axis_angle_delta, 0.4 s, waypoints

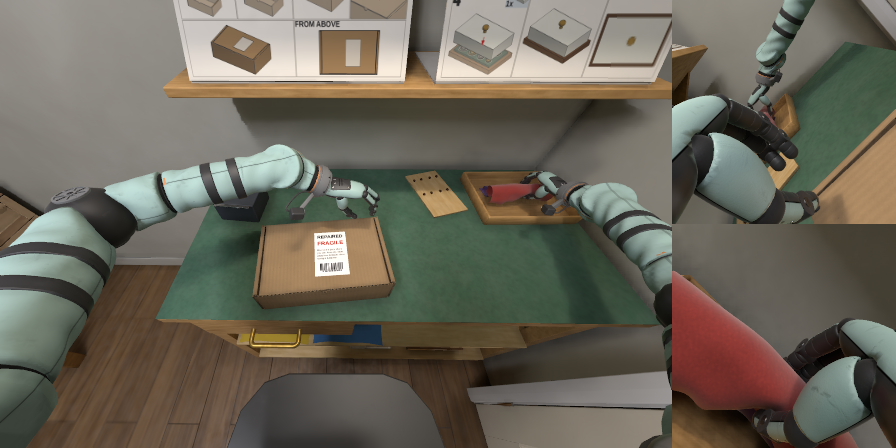R 658 -578 60, 44 0 -90, 90 0 44, 20, tips 13 24 104, 17 55 105, 4 58 105. L 496 -62 144, 2 -39 -92, -3 92 -39, 29, tips 12 -19 104, 18 -60 105, 3 -60 105. Base. Head 0 43. Camera 155 -2 537, 62 0 -79, 0 -100 0

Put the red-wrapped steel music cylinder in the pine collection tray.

right position: -0.2 -0.1 -0.8; rotation: 0.18 -0.98 0.06 0.8; gripper: 0.6; thumb: 0.2 1.4 -0.4; index: -0.1 -1.0 -0.3; middle: 0.0 -0.4 -0.1
left position: 0.0 0.0 0.0; rotation: -0.92 -0.38 0.01 0.1; gripper: 2.9; thumb: 0.0 -0.1 0.0; index: 0.0 0.1 0.0; middle: 0.0 0.0 0.0
base: 0.0 0.0 0.0
head: -0.1 -0.1
